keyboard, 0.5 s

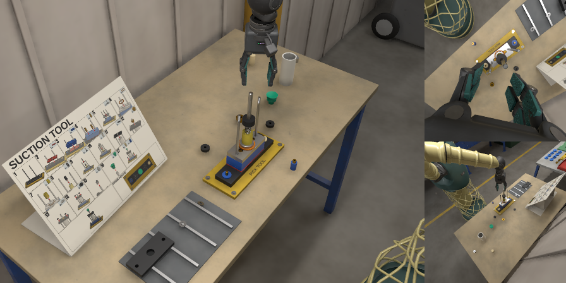R 127 742 1028, -1 100 0, -100 -1 4, 57. Base. Camera 1058, 0 69 72, 100 -1 0

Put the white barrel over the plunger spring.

> d44 f39 w106 z12
